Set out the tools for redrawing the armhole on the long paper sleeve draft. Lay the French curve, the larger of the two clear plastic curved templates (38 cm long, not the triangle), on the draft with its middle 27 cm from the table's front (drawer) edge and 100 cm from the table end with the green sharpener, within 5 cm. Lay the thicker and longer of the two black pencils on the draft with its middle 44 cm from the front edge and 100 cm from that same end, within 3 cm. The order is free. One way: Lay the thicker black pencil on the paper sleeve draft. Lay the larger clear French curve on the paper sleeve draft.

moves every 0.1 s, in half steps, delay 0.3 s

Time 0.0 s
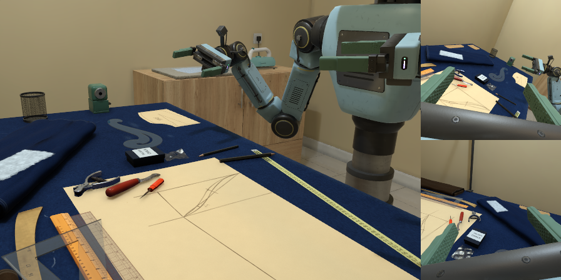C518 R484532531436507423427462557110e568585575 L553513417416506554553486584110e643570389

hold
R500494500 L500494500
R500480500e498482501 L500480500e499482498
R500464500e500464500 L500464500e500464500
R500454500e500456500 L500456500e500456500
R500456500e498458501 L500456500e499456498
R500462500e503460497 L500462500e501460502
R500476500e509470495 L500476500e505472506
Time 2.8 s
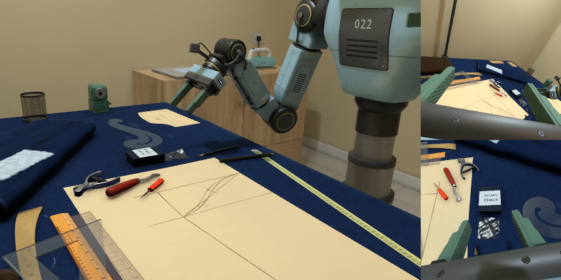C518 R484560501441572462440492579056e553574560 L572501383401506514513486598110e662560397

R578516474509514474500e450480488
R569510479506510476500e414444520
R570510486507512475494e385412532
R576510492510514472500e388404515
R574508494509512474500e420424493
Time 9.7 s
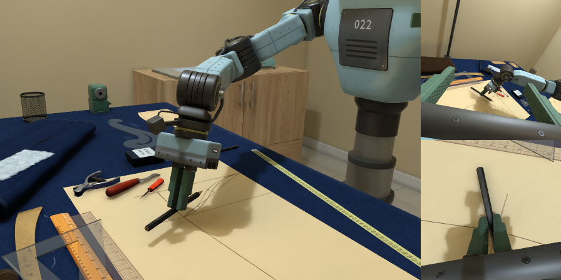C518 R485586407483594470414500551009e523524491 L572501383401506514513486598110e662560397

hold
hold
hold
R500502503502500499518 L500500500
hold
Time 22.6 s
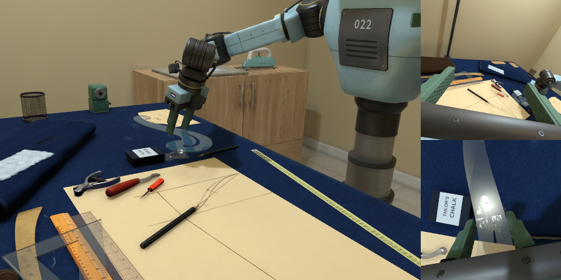C518 R482573495473594521561500579048e500523555 L572501383401506514513486598110e662560397

R558498409e500480406
R560502410499498498500e510494406
R560504410499496498500e516488403
R561506409e525492404
R560508408498498501500e534502406
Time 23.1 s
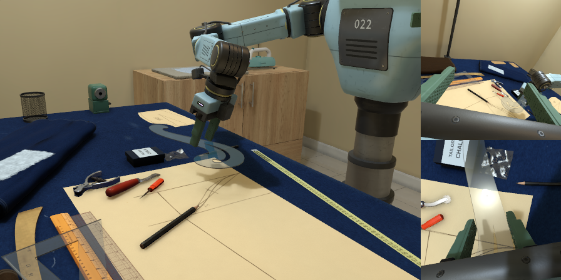C518 R499573470472594521559500581048e500516529 L572501383401506514513486598110e662560397

R560512410498498501500
R558516412499496498500
R554526418
R549534428498498501500
R541542440498498501500
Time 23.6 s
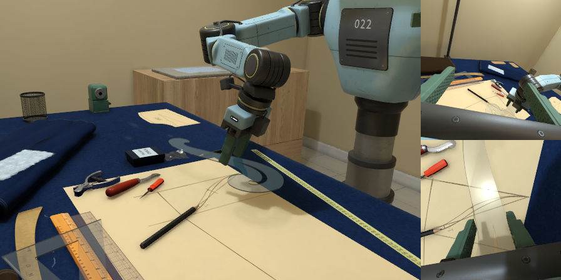C518 R516575446472594520557500582048e511517503 L572501383401506514513486598110e662560397

R531546454
R519544470
R511534482
R506522492
R502512499
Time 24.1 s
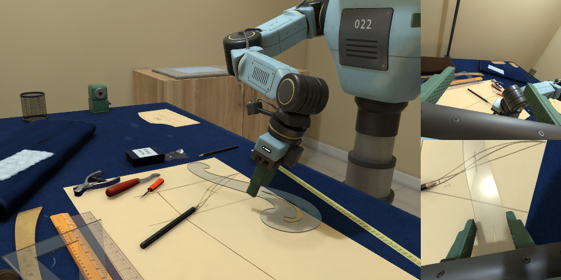C518 R527586429472594519555500583048e524522489 L572501383401506514513486598110e662560397

hold
hold
R500500500500500500510
R500500500500500500509
hold
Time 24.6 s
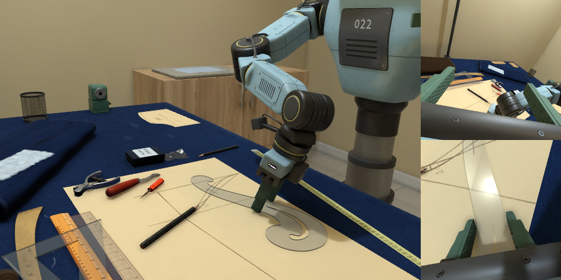C518 R528590428472594519555500583048e526524488 L572501383401506514513486598110e662560397

R500500500500500500497
R500500500500500500490
hold
R500500500500500500508
hold
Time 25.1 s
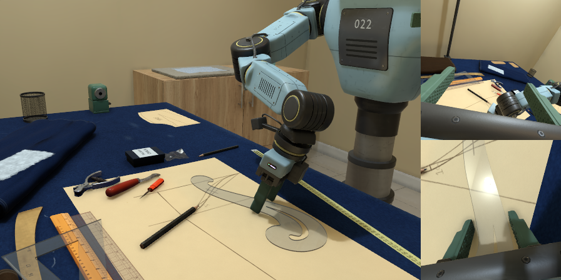C518 R528590428472594519555500583049e526524488 L572501383401506514513486598110e662560397

hold
hold
hold
R500496500
R500486500500500500506
R500470503
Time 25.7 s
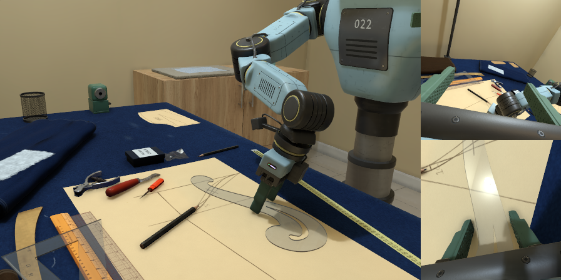C518 R528590428472594519555500583057e526524488 L572501383401506514513486598110e662560397

R502456506500500500510
R506442513500498500500
R507434520500494500513
R512434532500488500500e466462522
R517438544500482500512e460444527
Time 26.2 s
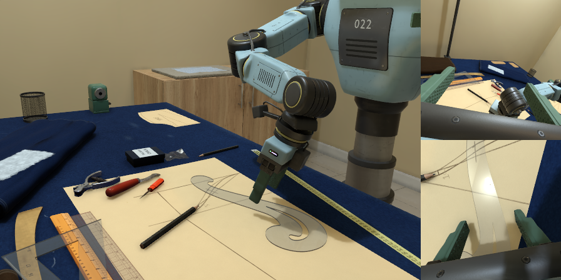C518 R529581429471594518555500584073e522519490 L572501383401506514513486598110e662560397

R522442555503474500500e458430534
R523448560503470500509e464434534
R523456557502472499500e469436535
R519466549502476499504e477448528
R515474535502482499500
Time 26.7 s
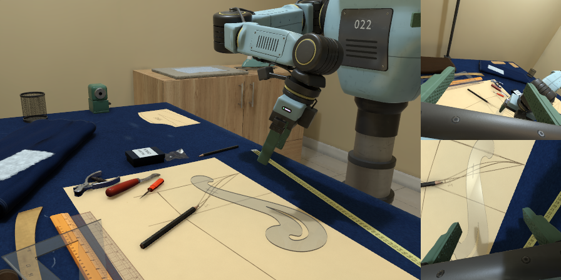C518 R534564442468594512537501593106e512504498 L572501383401506514513486598110e662560397

R511484522502490499500
R505492509500496500500
R500498503
hold
hold
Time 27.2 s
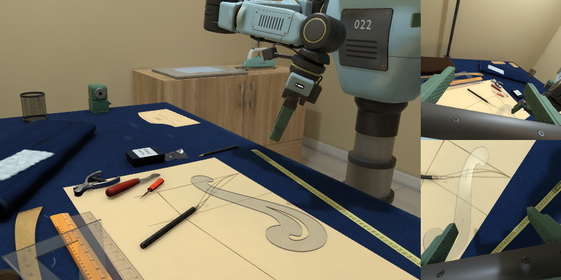C518 R537558450467594508523500597110e508497503 L572501383401506514513486598110e662560397

hold
hold
hold
hold
hold
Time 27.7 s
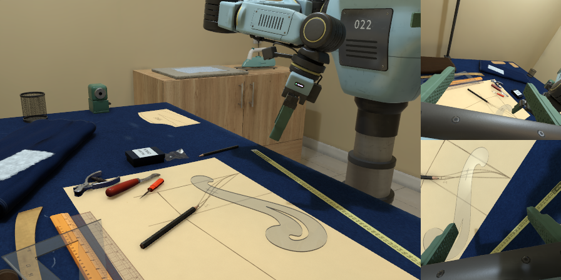C518 R537558450467594508524500597110e508497503 L572501383401506514513486598110e662560397

hold
hold
hold
hold
hold
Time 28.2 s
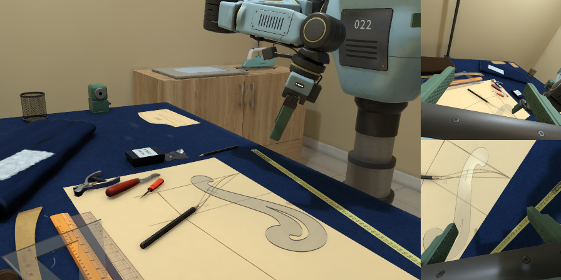C518 R537558450467594508524500597110e508497503 L572501383401506514513486598110e662560397

done
